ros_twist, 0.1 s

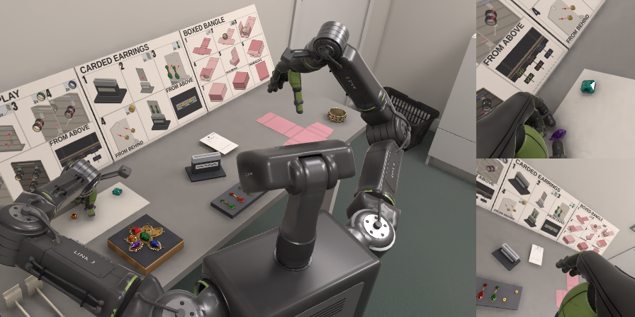R 439 -287 1173, 0 0 -100, 100 0 0, 96, tips 15 -12 123, 21 106 124, 4 106 125, -13 107 122, -28 104 102. L 613 192 854, 0 -1 -100, -99 13 -1, 10, tips 17 -29 106, 18 -65 108, 7 -43 75, -10 -40 66, -21 -39 60. Base. Camera -416 447 1790, 66 -47 -59, -53 -85 8

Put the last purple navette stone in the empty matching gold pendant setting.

right_twist: {linear: {x: 0.000, y: 0.000, z: 0.000}, angular: {x: 0.00, y: 0.00, z: 0.00}}
right_gripper: {position: 0.096}
right_thumb: {thumb_x: 0.000, thumb_y: 0.000, thumb_z: 0.000}
right_index: {index_x: 0.000, index_y: 0.000, index_z: 0.000}
right_middle: {middle_x: 0.000, middle_y: 0.000, middle_z: 0.000}
right_ring: {ring_x: 0.000, ring_y: 0.000, ring_z: 0.000}
right_little: {little_x: 0.000, little_y: 0.000, little_z: 0.000}
left_twist: {linear: {x: 0.000, y: 0.000, z: 0.000}, angular: {x: 0.00, y: 0.00, z: 0.00}}
left_gripper: {position: 0.004}
left_thumb: {thumb_x: 0.000, thumb_y: -0.026, thumb_z: 0.000}
left_index: {index_x: 0.000, index_y: 0.025, index_z: 0.000}
left_middle: {middle_x: 0.000, middle_y: 0.000, middle_z: 0.000}
left_ring: {ring_x: 0.000, ring_y: 0.000, ring_z: 0.000}
left_little: {little_x: 0.000, little_y: 0.000, little_z: 0.000}
cmd_vel: {linear: {x: 0.000, y: 0.000}, angular: {z: 0.00}}
